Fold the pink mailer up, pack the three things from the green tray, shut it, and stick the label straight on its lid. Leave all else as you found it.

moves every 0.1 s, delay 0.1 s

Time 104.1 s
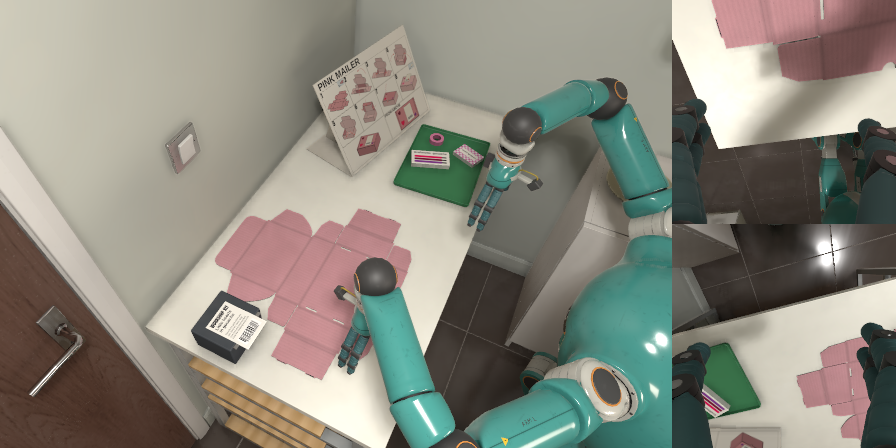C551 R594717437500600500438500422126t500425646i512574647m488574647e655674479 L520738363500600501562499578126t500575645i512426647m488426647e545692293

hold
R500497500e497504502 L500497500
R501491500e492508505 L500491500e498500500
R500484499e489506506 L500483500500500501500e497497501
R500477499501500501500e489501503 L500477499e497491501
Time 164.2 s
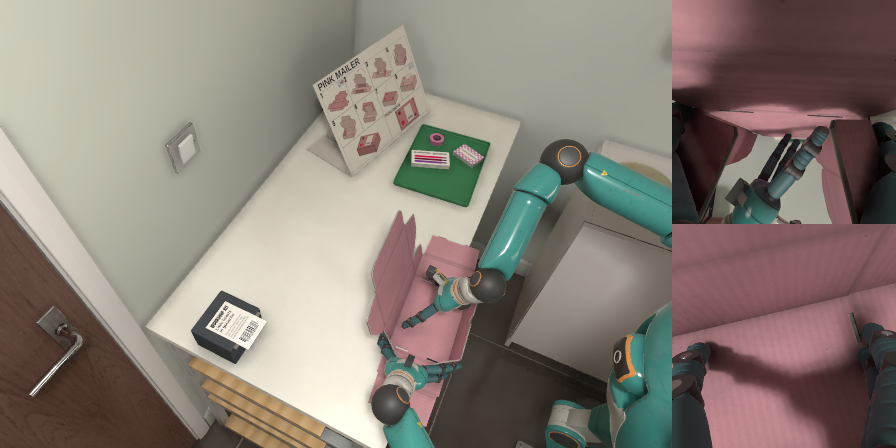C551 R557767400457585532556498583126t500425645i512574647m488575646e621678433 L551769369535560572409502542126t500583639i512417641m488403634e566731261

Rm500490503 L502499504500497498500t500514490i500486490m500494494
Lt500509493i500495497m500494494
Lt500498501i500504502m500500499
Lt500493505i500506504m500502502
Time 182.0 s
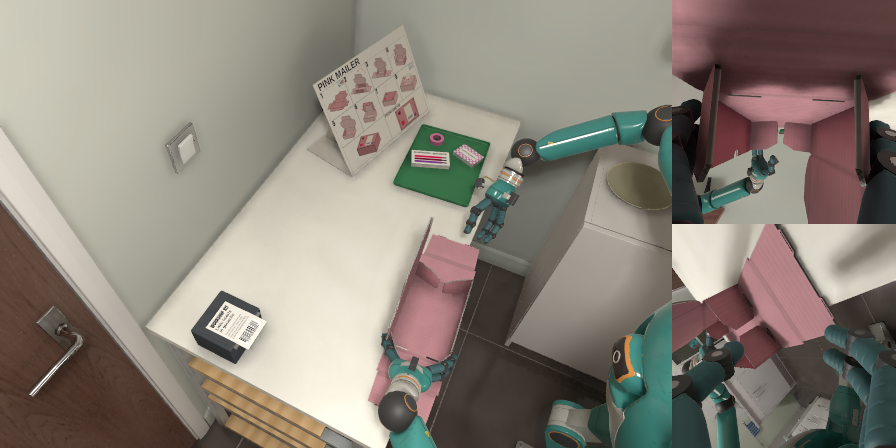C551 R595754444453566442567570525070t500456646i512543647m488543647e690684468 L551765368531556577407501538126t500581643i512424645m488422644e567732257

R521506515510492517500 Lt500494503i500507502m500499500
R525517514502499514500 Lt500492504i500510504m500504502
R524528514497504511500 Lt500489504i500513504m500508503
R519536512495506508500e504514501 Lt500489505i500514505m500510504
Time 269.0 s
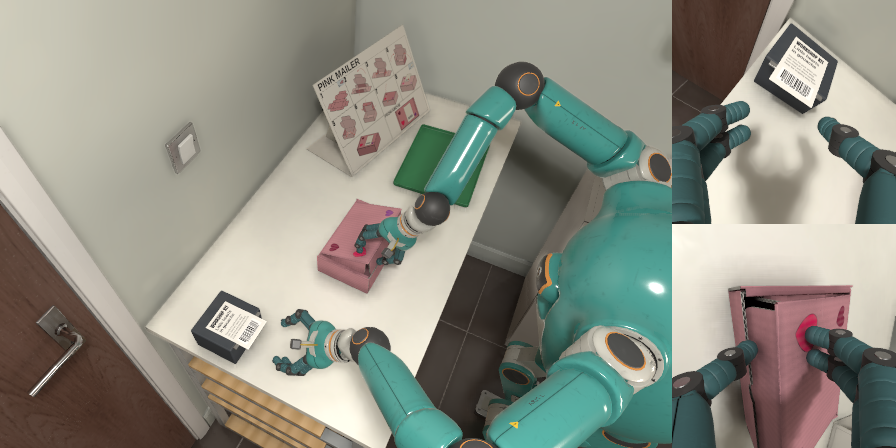C551 R525746422451586513423450539042t500468646i512526646m488528647e595651458 L477741362430563534508460591059t500539645i512463647m488463646e546667283

R504506498492501481500 L477514511
R504506498493500484500t500501500m500496500 L482511510
R505508497495500487500t500502500i500499500m500495500 L487508507
R504509497496500490500t500501500m500496500 L493505504
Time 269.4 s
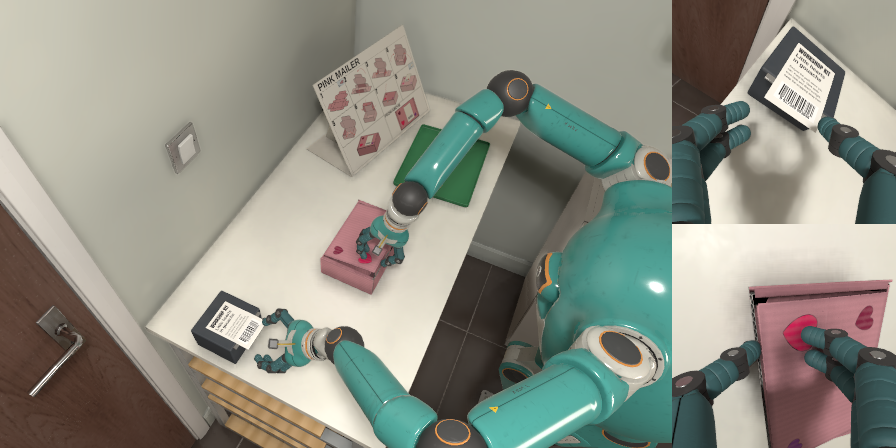C551 R527748421477597504413478544036t500471645i512523646m488526646e593658461 L466747365430563535507458590059t500539645i512463647m488463646e541671290

R503508497497500493500i500504500m500501500
R502507499
R501507500i500499500m500497500
R500505501500500499500i500498500
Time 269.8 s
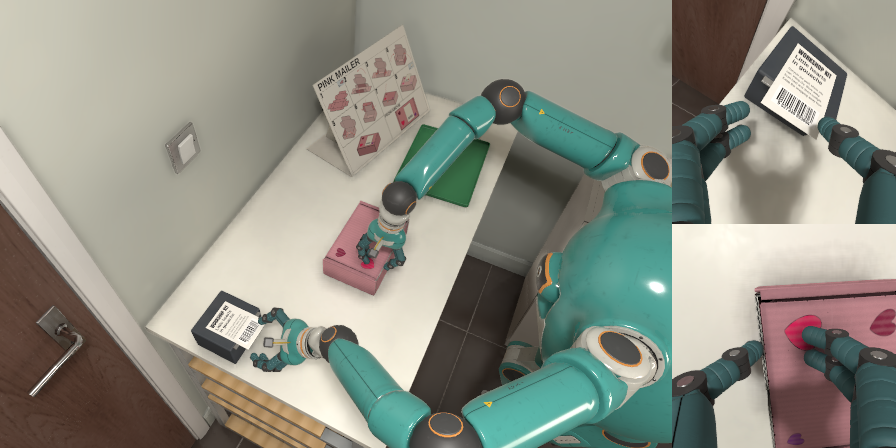C551 R529751420488599500411489545035t500474645i512524646m488526646e591663462 L464748366430563535507458590059t500539645i512463647m488463646e540672292

R500505501
hold
Rm500497500 L499500500
hold
R501503500 L496503502
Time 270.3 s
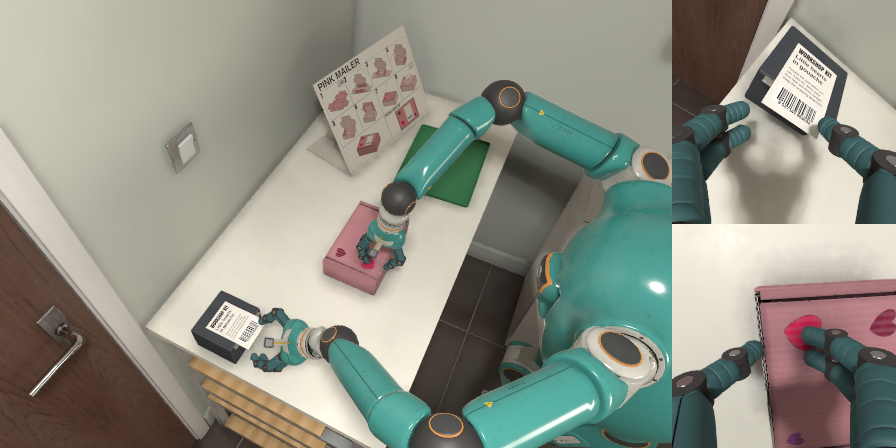C551 R529751420488599500411489545034t500473645i512523646m488525646e591663461 L464748366430563535507458590059t500539645i512463647m488463646e540672292

R500500500 L493506504
R500494501 L491509506500501500500
R500489501t500498500 L489509508
R499485500t500498500i500505500m500505500 L489506507
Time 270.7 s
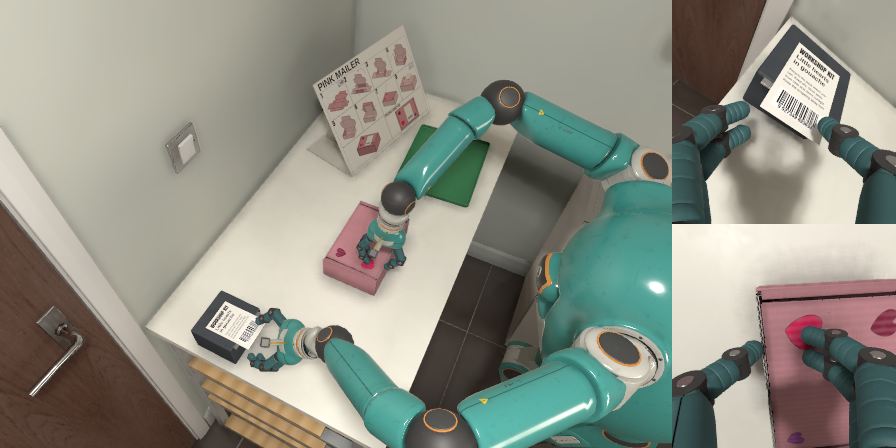C551 R529750420489599500411490545033t500473645i512523646m488523646e591663462 L462750368431563535507458590059t500539645i512463647m488463646e538673294

R499485500m500505500 L490503506
R500489501 L492501504
R500493501 L495500503
R500496500 L497500501
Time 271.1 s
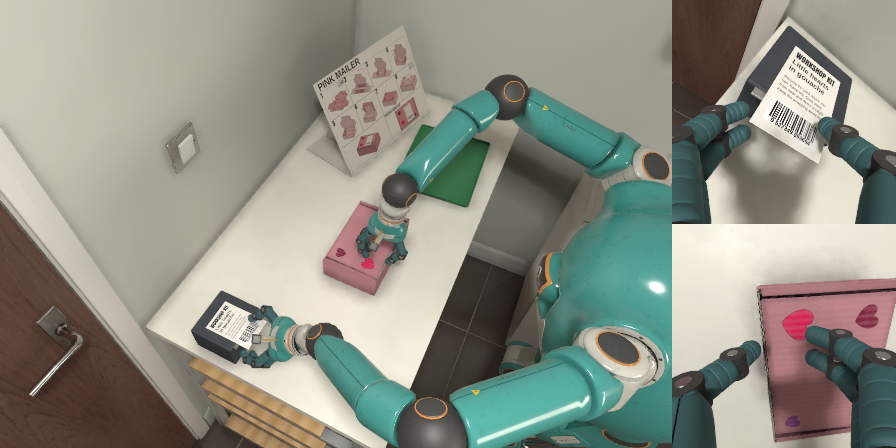C551 R529745420488599500411490545039t500471645i512527646m488527646e592660462 L458752370431563535507458590059t500539645i512463647m488463646e536675298

hold
hold
hold
Lt500481500m500513501
Lm500515500
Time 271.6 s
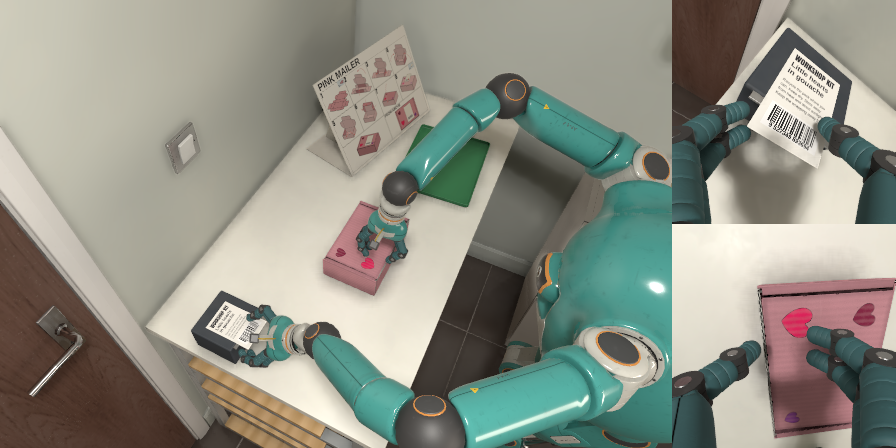C551 R529743420488599500411490545039t500471645i512527646m488527646e592660462 L457752371431563535507458590059t500539645i512463647m488463646e536675299

Lt500481499m500515499
Lt500481498m500516498
Lt500481496m500515497
Lm500514498
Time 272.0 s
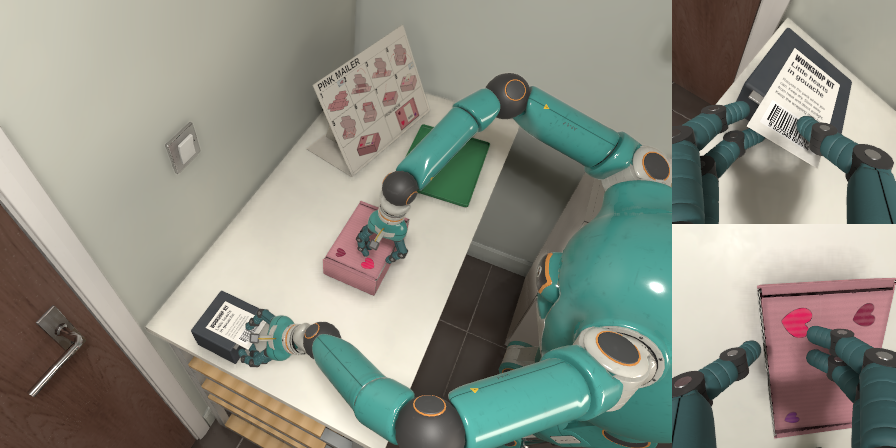C551 R529743420488599500411490545039t500471645i512527646m488527646e592660462 L457752371431563535507458590030t500517645i512463647m488478646e536675299

Lt500491498m500514497
Lt500494498m500514496
Lt500493498m500515495
L500501501t500491497
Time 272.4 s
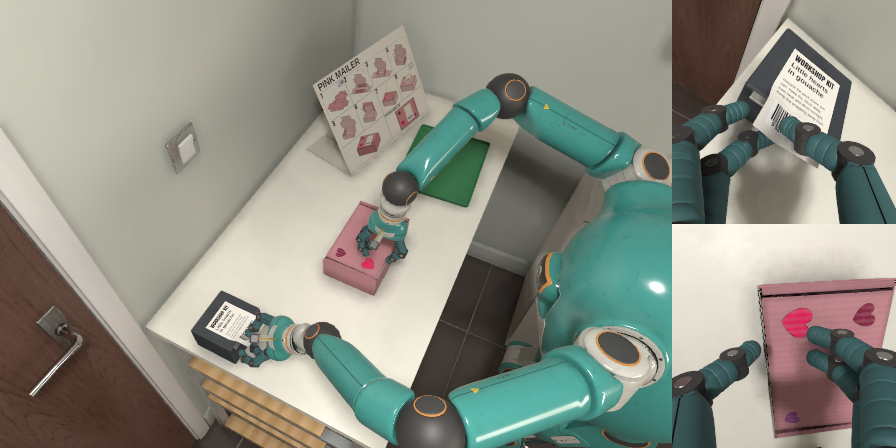C551 R529743420488599500411490545039t500471645i512527646m488527646e592660462 L457752370430563535507458590012t500505643i512463647m488489645e536675299

Lt500489496
Lt500489496
R499500501500501500500t500503500i500497500m500496500 Lt500489495
R496499505499507501500t500504500i500496500m500495500 L500502501
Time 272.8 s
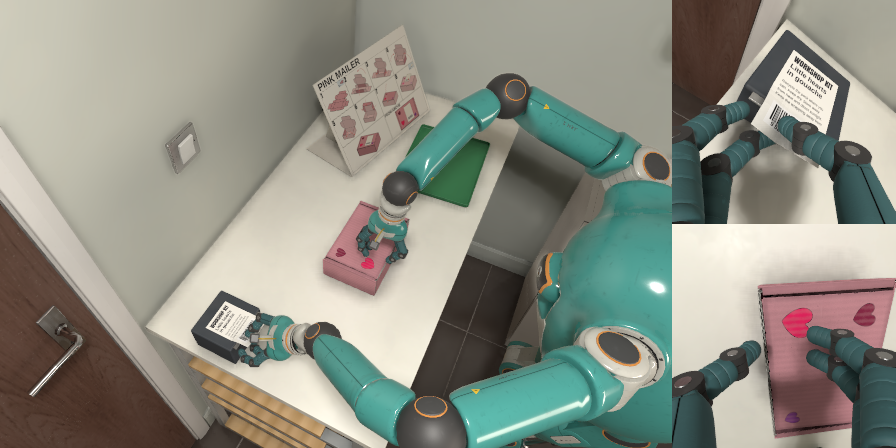C551 R529743420488599500411490545039t500471645i512527646m488527646e592660462 L457751370430562535508457590010t500503643i512463647m488490645e536675298

R493498510498513502500 L500501501e499497504
R490496516498521503500t500504500i500496500m500496500 L500500501e499495505
R487495521497527503500t500502500i500498500e504494502 L500498501e500496502
R486494523497529504500t500511497i500492498m500492498 L499497501
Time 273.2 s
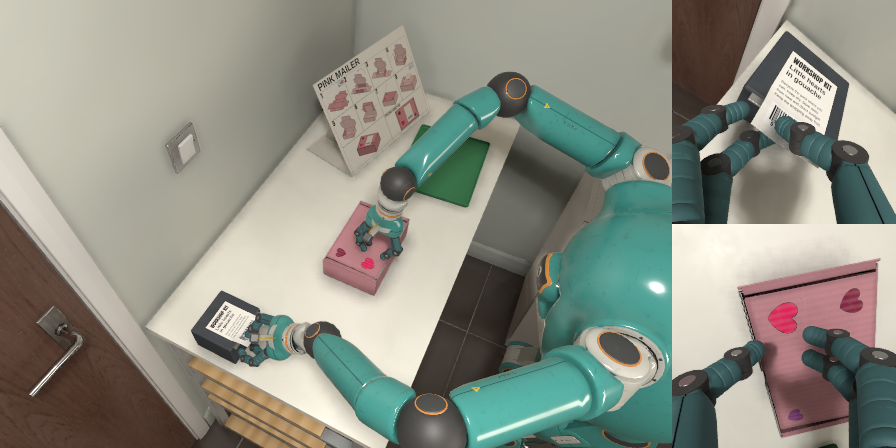C551 R527743424486599500421489561031t500475645i512524646m488523646e593659463 L457751370430562535508457590007t500501643i512463647m488490646e536674299

R486494522497529504500t500502500i500498500m500498500 L499495502
R486494522496529504500t500509497i500493498m500492498 L498492503t500505500
R485494523496530504500t500496502i500502501m500503501 L498488503t500509500
R486494523497530504500i500502501 L497484504500501500500t500513501
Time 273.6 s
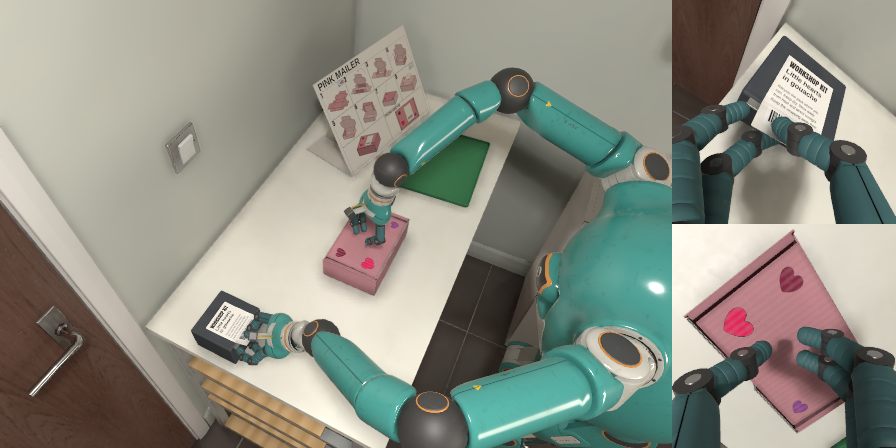C551 R520740433481598502455489589020t500481644i512519645m488518646e594658464 L456749370430563535507458590004t500499642i512463647m488493645e536672299

R486495522497529504500 L496482505t500512501
R486494522497529504500e498498496 L495479503t500507502e502484506
R486495522497529504500e498498494 L496476502t500501502m500503498e504483504
R486494521497529504500 L499471501500500499500e506485497
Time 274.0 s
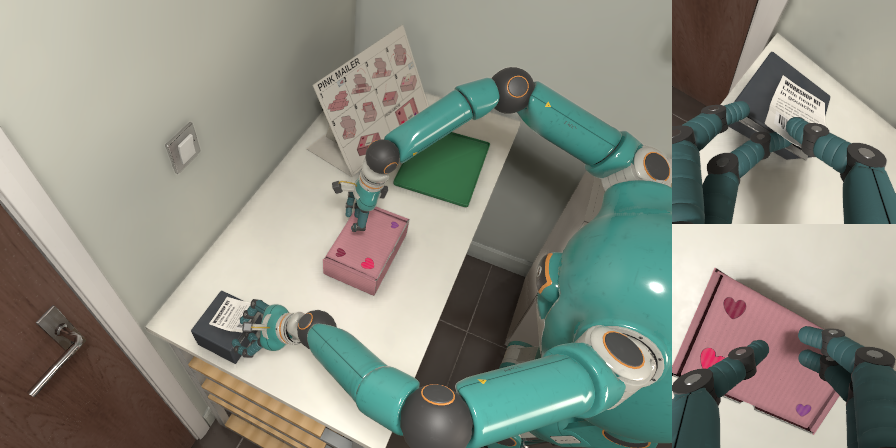C551 R514738443477597506498493600026t500478646i512521646m488521646e594657464 L454741372431563536508458590013t500512642i512463647m488502641e537667300

R487496521497528504500 L503471499t500499501e507490491
R488494518497524504500 L507467503500500501500t500501501e508486492
R492498513498517502500 L515475508499500501500t500502501e507487495
R495498507499509501500 L527483518498501503500t500503502
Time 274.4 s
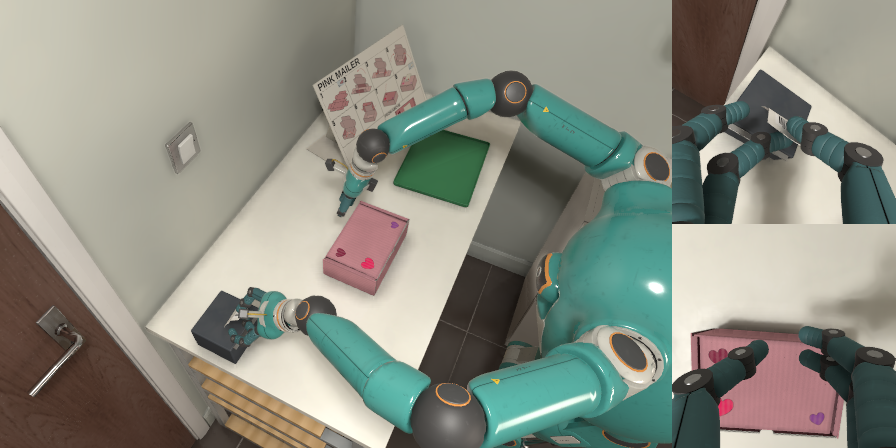C551 R508735451475596511537499593026t500478646i512521646m488521646e593658461 L455728372431563536508458590012t500511644i512463647m488501641e540662298

L539496527497501504500
L545499532498501506500
L547501534498502506500
L548502534497502506500e494496522
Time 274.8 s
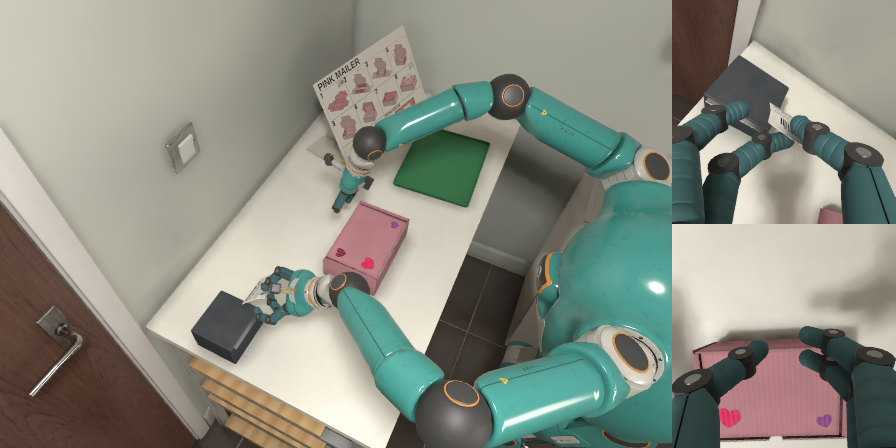C551 R507735453476596512545500589026t500478646i512521646m488521646e592659461 L467724381428561535511461591015t500514646i512463647m488502640e540660299

L548501535497502506500e493495530
L548501535498501506500e493494536
L548501534498501505500
L548502534497502505500
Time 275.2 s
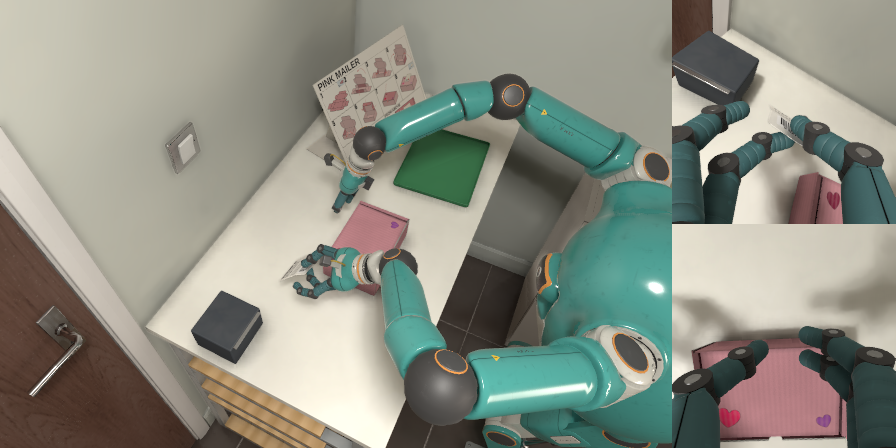C551 R507735453475596512544500590026t500478646i512521646m488521646e592659461 L490725398424555534517466593015t500514646i512463647m488503640e537658311

L547503534497502506500e497498550
L547502534497502506500e503494557
L546501535498501505500e508494560
L538502536498501503500e511497556
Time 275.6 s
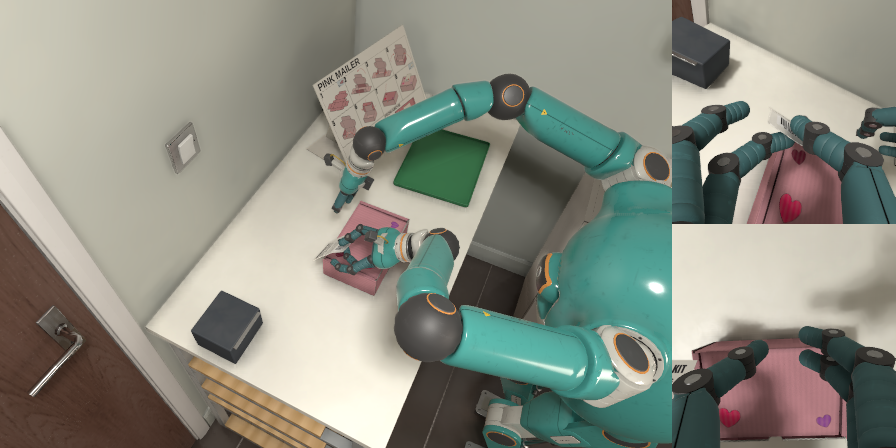C551 R507735453475596512544500590026t500478646i512521646m488521646e592659461 L511725413420550534522472593015t500514646i512463647m488503640e536656332

L530503537499501502500e512502550
L524503538
L521505538
L517503533
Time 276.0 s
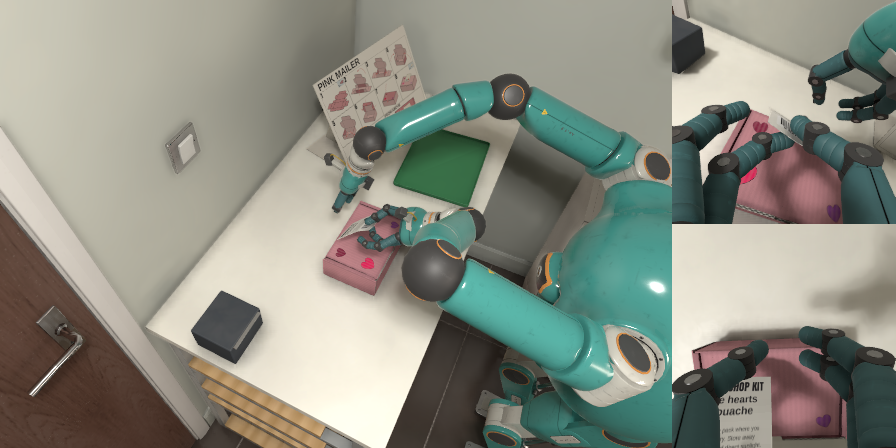C551 R507735453476596512544500590026t500478646i512521646m488521646e592659461 L525726428419547534524474594015t500514646i512463647m488503640e541657354

L512503524
L506502512
hold
L500500500500500500500
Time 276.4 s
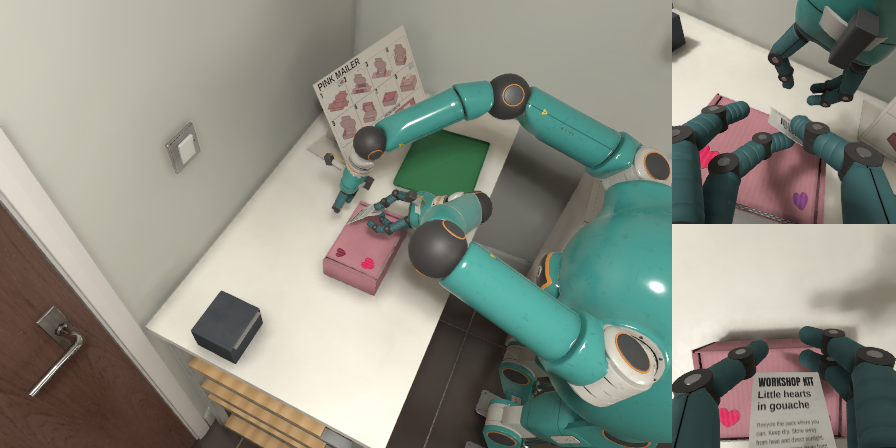C551 R507735453475596512544500590026t500478646i512521646m488521646e592659461 L530728439419547534524474594015t500514646i512463647m488503640e544660364

hold
hold
hold
L500502499502500501500
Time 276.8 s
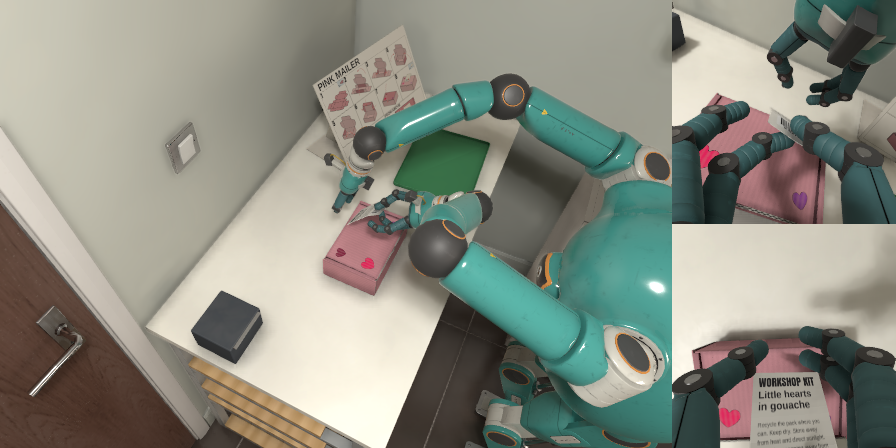C551 R507735453475596512544500590026t500478646i512521646m488521646e592659461 L530728439419547534524474594015t500514646i512463647m488503640e544660365

L500505498504499501500
L501509497506498502500
L501511496509497503500
L501513495510497504500e500513508
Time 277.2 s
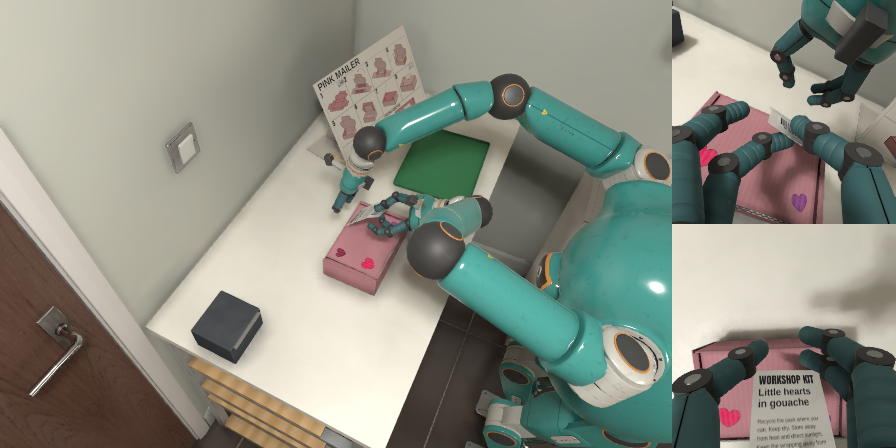C551 R507735453475596512544500590026t500478646i512521646m488521646e592659461 L530729439417544535523470592015t500514646i512463647m488503640e544662365

L501513495509497504500
L501510496507498503500
L500507497505498502500e502505506
L500504499503499501500e503500505
